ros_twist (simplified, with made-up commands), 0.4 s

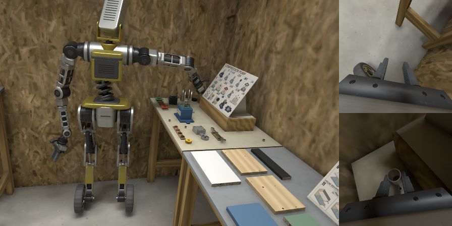R 266 -773 857, -15 -69 -71, -98 21 0, 30. L 20 360 421, -22 40 -89, 83 56 4, 40. Base. Camera -1590 -122 1448, 92 -17 -36, -14 -98 11

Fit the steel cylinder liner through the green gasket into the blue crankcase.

right_twist: {linear: {x: -0.016, y: 0.045, z: 0.152}, angular: {x: 0.00, y: 0.00, z: -0.09}}
right_gripper: {position: 0.000}
left_twist: {linear: {x: 0.000, y: 0.000, z: 0.000}, angular: {x: 0.00, y: 0.00, z: 0.00}}
left_gripper: {position: 0.040}
cmd_vel: {linear: {x: 0.000, y: 0.000}, angular: {z: 0.000}}
